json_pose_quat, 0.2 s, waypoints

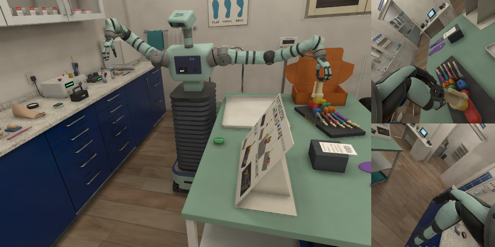R 391 -400 397, 0 0 -100, 100 0 0, 81, tips 13 -10 103, 18 89 104, 3 90 105. L 251 808 220, -1 0 -100, -87 -50 0, 36, tips 13 -15 104, 18 -64 105, 3 -63 105. Base. Camera 1639 436 600, -86 -27 -44, -27 96 -8
{"right": {"position": [0.391, -0.400, 0.397], "rotation": [0.001, -0.707, -0.707, -0.001], "gripper": 0.081, "thumb": [0.013, -0.010, 0.103], "index": [0.018, 0.089, 0.104], "middle": [0.003, 0.090, 0.105]}, "left": {"position": [0.251, 0.808, 0.220], "rotation": [0.000, -0.865, 0.501, 0.004], "gripper": 0.036, "thumb": [0.013, -0.015, 0.104], "index": [0.018, -0.064, 0.105], "middle": [0.003, -0.063, 0.105]}, "base": [0.000, 0.000, 0.000]}

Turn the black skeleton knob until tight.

{"right": {"position": [0.391, -0.400, 0.396]}, "left": {"position": [0.252, 0.808, 0.220], "rotation": [0.002, -0.953, 0.303, -0.001], "index": [0.018, -0.063, 0.105]}}
